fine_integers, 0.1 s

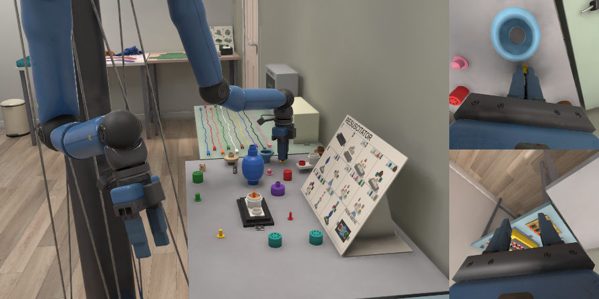R 415 -305 179, 34 -9 -94, -17 97 -15, 52. L 206 613 27, 0 0 -100, -3 100 0, 8. Base. Camera 963 -831 623, -55 77 -33, 82 57 -3
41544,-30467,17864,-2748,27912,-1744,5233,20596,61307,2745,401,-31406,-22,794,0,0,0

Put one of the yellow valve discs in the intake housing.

41549,-30499,17852,-2740,27896,-1748,5233,21337,59319,4416,-147,-31408,-21,520,4,-4,0
